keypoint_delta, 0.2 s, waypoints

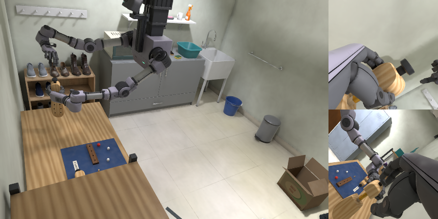R -651 728 1487, 19 87 -45, 69 -45 -57, 54, tips 15 12 125, 24 81 126, 5 81 126, -11 40 66, -27 38 60. L -586 823 1348, -38 -6 92, 92 0 38, 50, tips 14 -15 124, 24 -81 126, 5 -80 125, -12 -43 56, -28 -40 51. Base. Camera 1200, 10 54 84, 98 -18 0

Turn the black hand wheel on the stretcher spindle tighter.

R500500500t500500500i500500500r500500500l500500500 L500499500486500494513500505t505465490i499518497m499518495r500500500l500500500 B497497497
